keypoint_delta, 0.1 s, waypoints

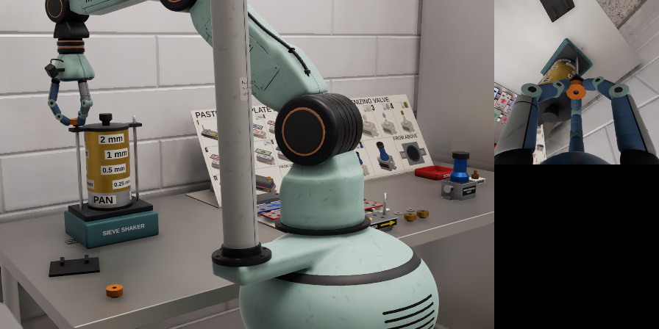R -393 170 1379, 1 100 0, -73 1 68, 22, tips 0 -19 145, 17 9 145, -17 9 145. Base. Camera 460, 0 20 98, 100 0 0

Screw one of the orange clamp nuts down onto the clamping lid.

R499502499482500505515499494t500530481i468477473m532477474 B500500500
